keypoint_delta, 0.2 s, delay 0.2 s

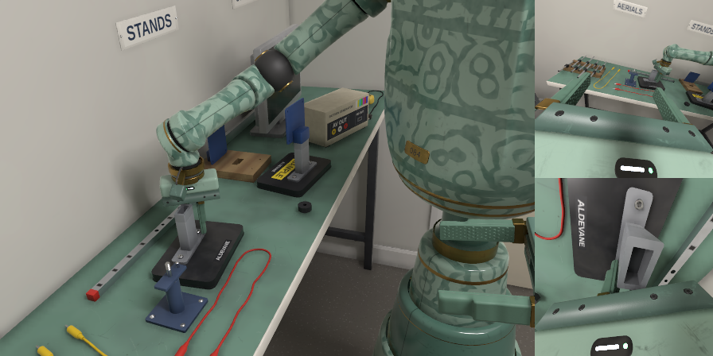R -183 532 797, 0 100 0, -98 0 -18, 14. L 167 311 375, -94 12 32, 32 2 95, 110. Base. Camera 567, -3 47 88, 100 7 0

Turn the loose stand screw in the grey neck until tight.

R500500501489499495511499504 L500500500 B500500500
